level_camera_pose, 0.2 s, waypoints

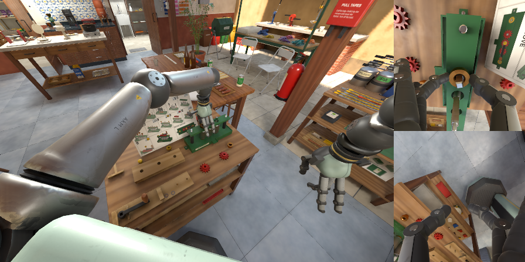R 388 446 202, -1 100 1, 1 1 -100, 28, tips 0 -24 145, 23 102 129, 0 23 147, -23 100 132. L 34 531 564, 1 100 -2, -51 2 86, 29, tips 0 24 144, 23 -88 141, 0 -22 146, -23 -78 145. Base. Camera 678, 0 72 69, 100 0 0
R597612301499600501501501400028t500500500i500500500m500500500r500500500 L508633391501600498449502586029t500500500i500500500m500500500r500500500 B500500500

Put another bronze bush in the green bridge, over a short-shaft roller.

R597611301499600501501501400028r500504496 L508633391500600498449502586033t500502500i500499499m500498500
